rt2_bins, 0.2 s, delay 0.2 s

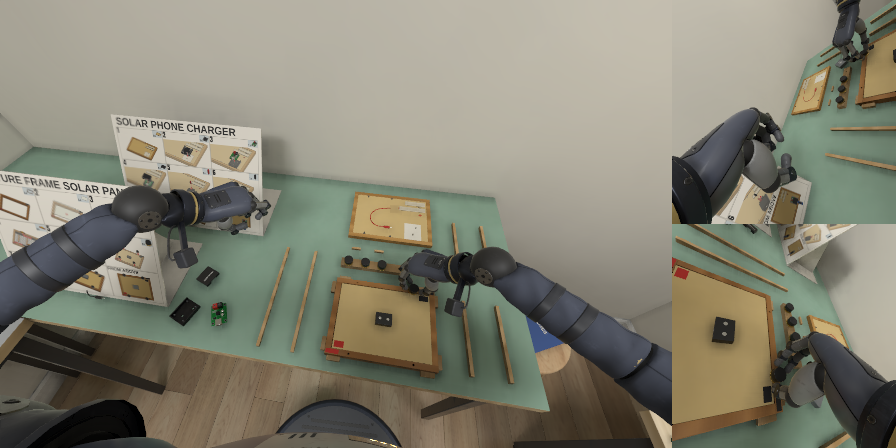R 453 -152 34, 0 0 -100, 55 83 0, 23, tips 14 25 124, 27 64 126, 4 63 125, -10 42 58, -22 41 53. L 494 231 190, 33 -9 -94, -57 78 -27, 10, tips 18 -29 106, 18 -65 107, 7 -43 74, -10 -40 66, -21 -39 59. Base. Camera 125 8 678, 62 6 -79, 10 -99 0

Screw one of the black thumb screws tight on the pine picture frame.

0 128 128 128 128 128 128 219 130 134 127 126 125 127 129 124 127 128 128 129 128 128 129 128 128 128 128 128 128 228 128 128 128 128 128 128 128 128 128 128 128 128 128 128 128 128 128 128
